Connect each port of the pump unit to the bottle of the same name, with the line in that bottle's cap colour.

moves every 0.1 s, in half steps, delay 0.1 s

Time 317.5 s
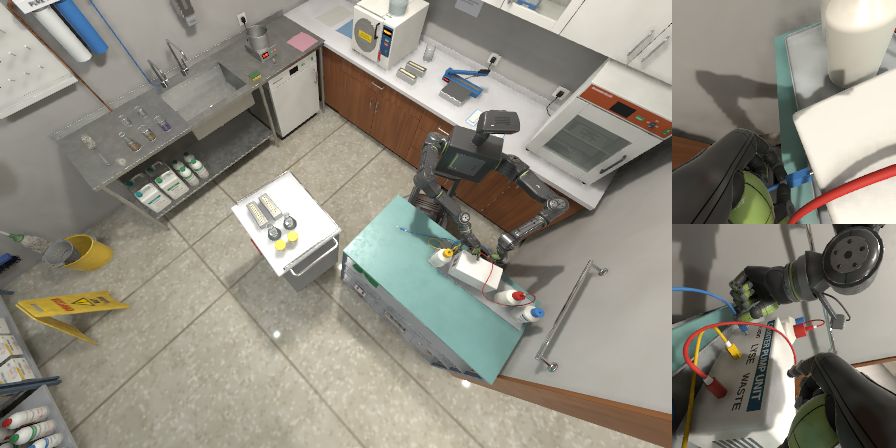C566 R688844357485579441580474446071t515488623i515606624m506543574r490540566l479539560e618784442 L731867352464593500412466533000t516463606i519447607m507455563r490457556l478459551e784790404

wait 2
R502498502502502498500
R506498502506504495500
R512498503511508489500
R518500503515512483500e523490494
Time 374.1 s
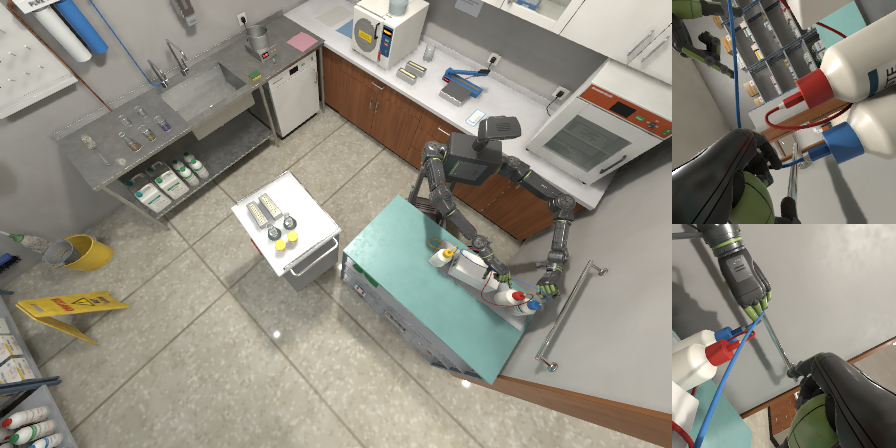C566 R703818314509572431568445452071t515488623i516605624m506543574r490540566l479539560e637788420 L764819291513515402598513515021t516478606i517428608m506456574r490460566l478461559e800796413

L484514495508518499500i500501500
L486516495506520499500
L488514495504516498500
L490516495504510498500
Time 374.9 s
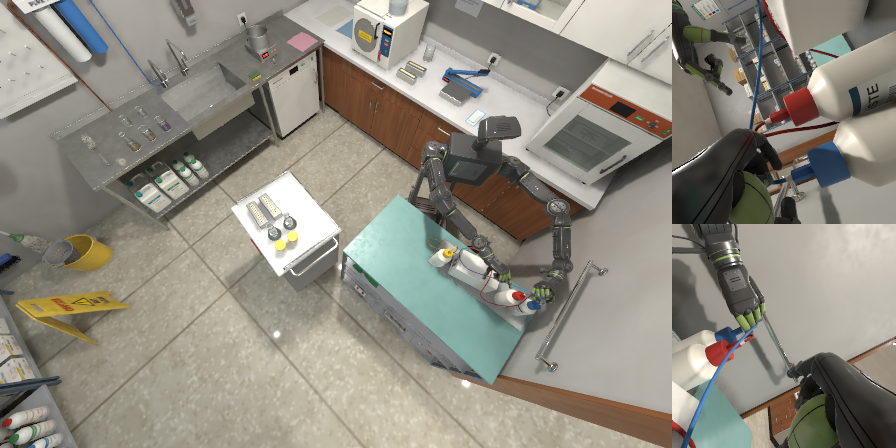C566 R703818314509572431568445452071t515488623i516605624m506543574r490540566l479539560e637789420 L759826287493522403599511496020t516478606i517429608m506456574r490460566l478461559e788794404

L498512496
L500508500m500501500
L500502502
Lr500500499
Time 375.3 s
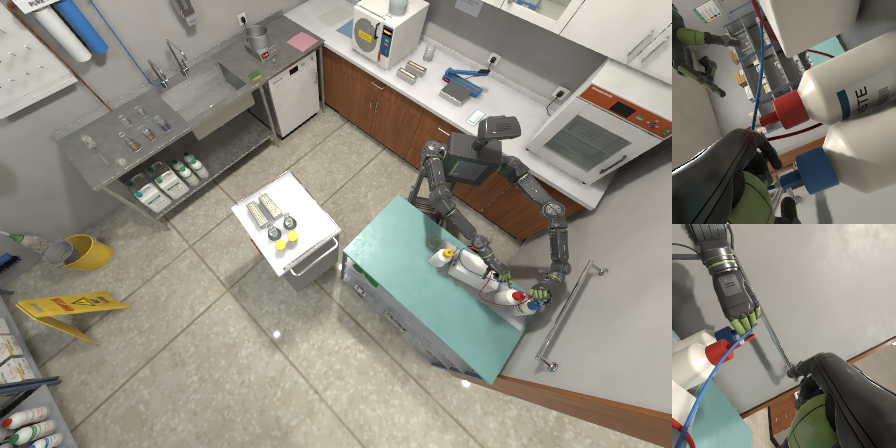C566 R703818314509572431568445452071t515488623i516605624m506543574r490540566l479539560e637789420 L759830286492522403599511494021t516478606i517428608m506456574r490460566l478461559e785797402

hold
hold
Lm499500500
hold
hold
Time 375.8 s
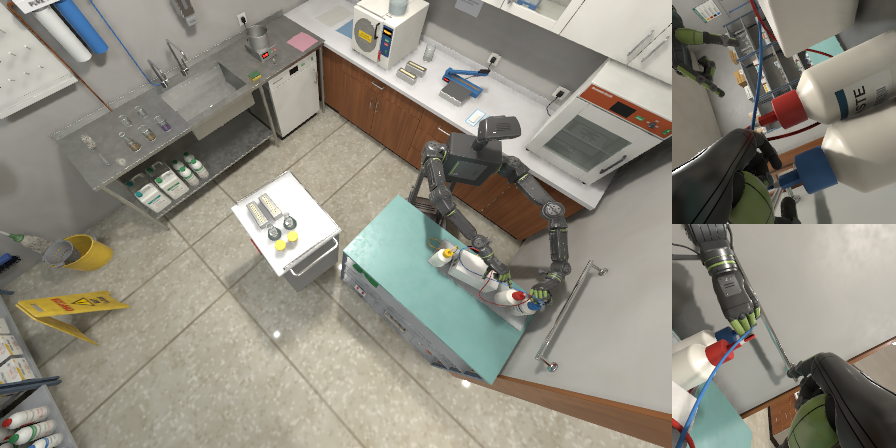C566 R703818314509572431568445452071t515488623i516605624m506543574r490540566l479539560e637789420 L759830286492522403599511495020t516478606i517428608m506457574r490460566l478461559e785797402

hold
L496494504502502500500t501495501i501505500m501500500
L494492501504502498500
L494492500506500499500t501496500i501505500
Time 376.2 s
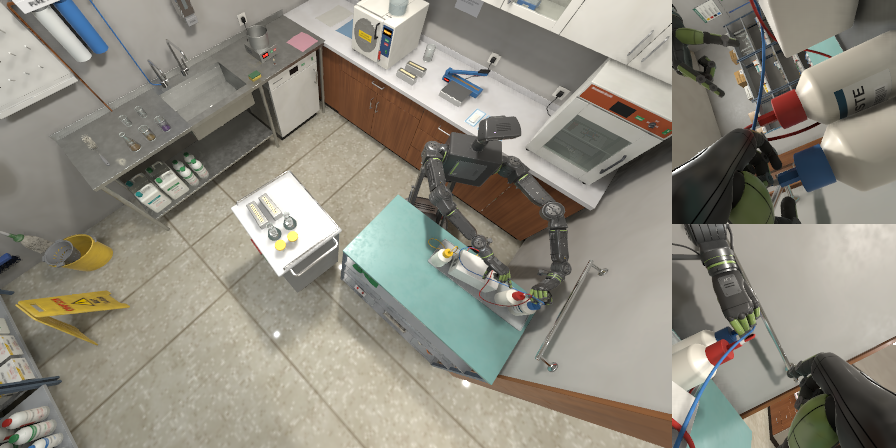C566 R703818314509572431568445452071t515488623i516605624m506543574r490540566l479539560e637789420 L759830286492523403599511494019t517477606i517429608m506457574r490460566l478461559e784797402

L494490498510500499500i500504500
L492488497512502499500t500499500
L492486497510500499500t500498500
L492488499508500501500t500500499i501502499
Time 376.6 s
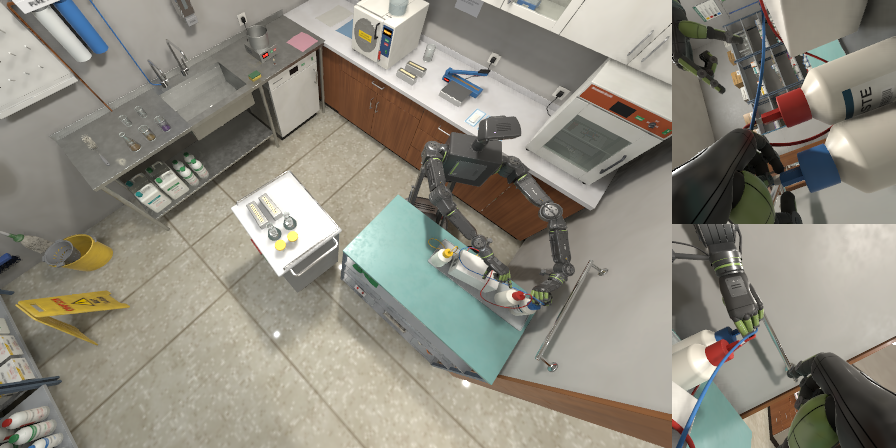C566 R703818314509572431568445452071t515488623i516605624m506543574r490540566l479539560e637789420 L758829285491530405599511494012t518473607i517435608m506457574r490460565l478461559e780796400

L494492501506500500500t500496498i501506498m500500498r500499499l501500499
L496496506t500499499i500502499m500499500r500500501l501500500
Lt500500501i499498501
Lt500501501i499496501m500500501l500500501
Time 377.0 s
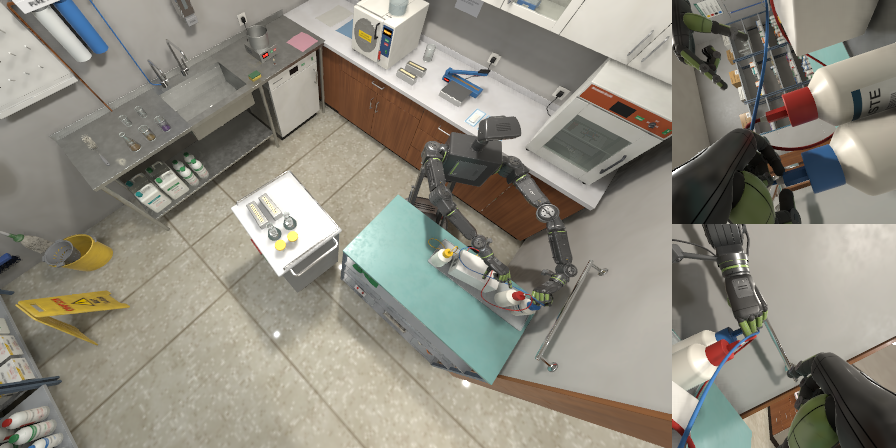C566 R703818314509572431568445452071t515488623i516605624m506543574r490540566l479539560e637789420 L757828284490534406599511494007t518470605i518439607m506457573r490460565l479461559e777796399

Li499497501
hold
hold
hold
hold
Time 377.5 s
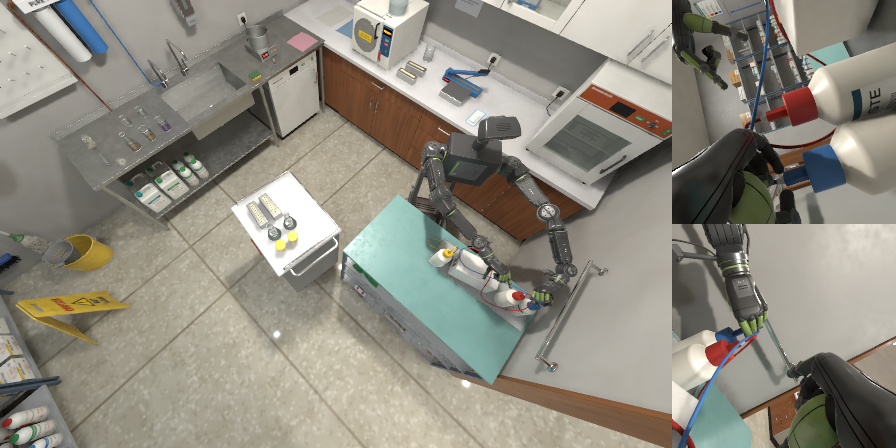C566 R703818314509572431568445452071t515488623i516605624m506543574r490540566l479539560e637789420 L758828284490534406599511494010t518471606i517434608m507457574r490460566l479461560e777796399

Lt500495500i501505500
hold
Li501505500
Li500505499
Li500505500
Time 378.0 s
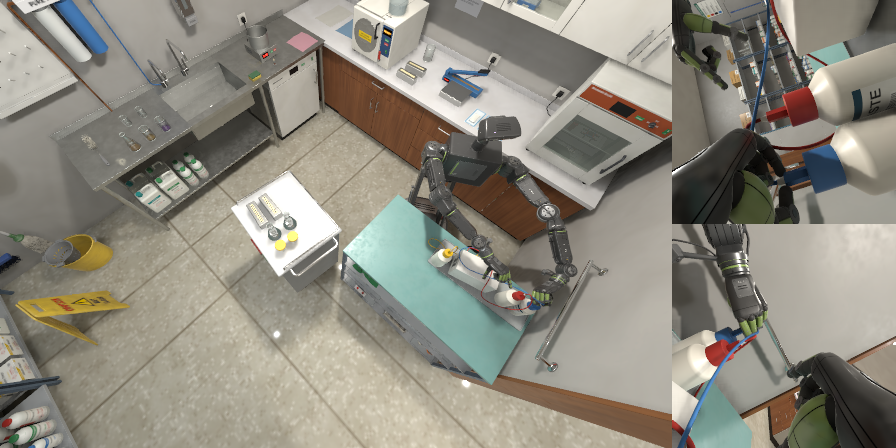C566 R703818314509572431568445452071t515488623i516605624m506543574r490540566l479539560e637789420 L758828284490534406599511494003t518466606i518440608m507457574r490460566l479461560e777796399

Lt500499500i500505500
Lt500502500i500501500
Lt501498499i501503498m500500499r500500499l500500499
Li501504498m500500497r500500497l500500497
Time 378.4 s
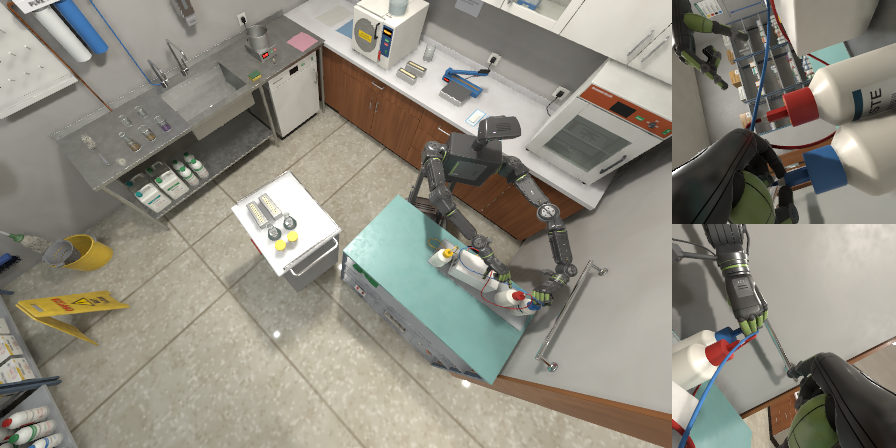C566 R703818314509572431568445452071t515488623i516605624m506543574r490540566l479539560e637789420 L757828284490534406599511494002t517466606i518442608m507457574r490460566l479461560e777796399

Lt500497499
Lm500500497r500500497l501499497
Lt500497499i500504498m500500497r500500497
Lt501496499i501505498m500500497l501499498
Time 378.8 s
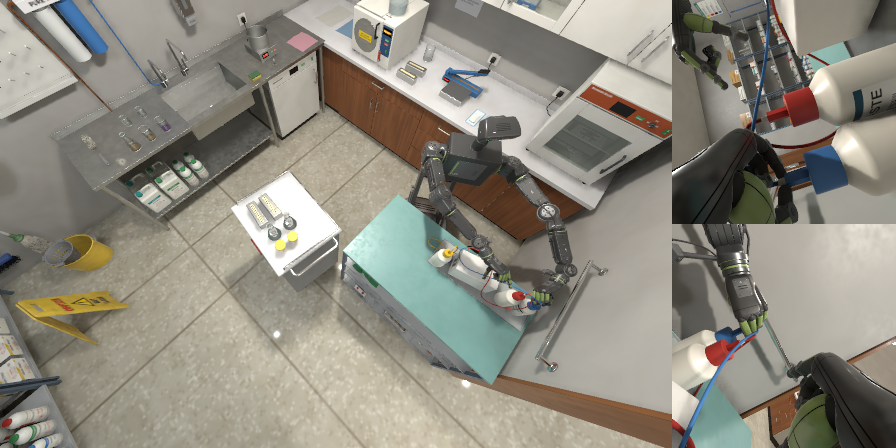C566 R703818314509572431568445452071t515488623i516605624m506543574r490540566l479539560e637789420 L757828284490534406599511494000t517465606i519444608m507457570r490460563l479460556e777796399

Lt501495498i501505497m500500497r500500497l500500498
Li501506497m500500497l500500498
L498498504t501494497i501506497m500500497r500499497l500500498
Lm500500497l500499498
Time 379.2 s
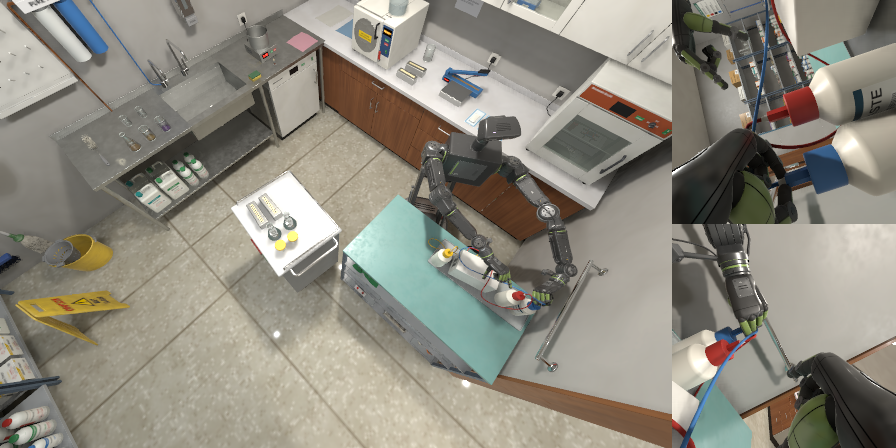C566 R703818314509572431568445452071t515488623i516605624m506543574r490540566l479539560e637789420 L757828284490534406599511494000t517464606i519445608m507457566r490460560l479460554e777796399

Li501506497m500499498r500499498l500499498
Lt501492497i501508496r500499498
Re504502498 L500496506t501492496m500499499l500499499e502510500
L500494506500498500500m500499499r500499498e506506502
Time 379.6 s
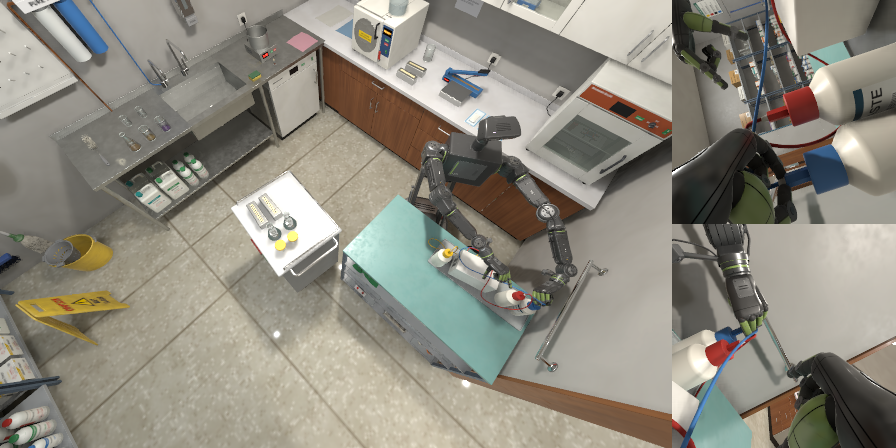C566 R703818314509572431568445452071t515488623i516605624m506543574r490540566l479539560e637789420 L757828284490534406599511494000t517464606i519446608m507456564r490458557l478459551e777796399

L502492504500494500500t502491496i502508496e510496505
L502490502500488500500t501493497i501507497r499499499e516490505
L506490499500480500500t501495498i501504498e521490508
L508490497500476500500
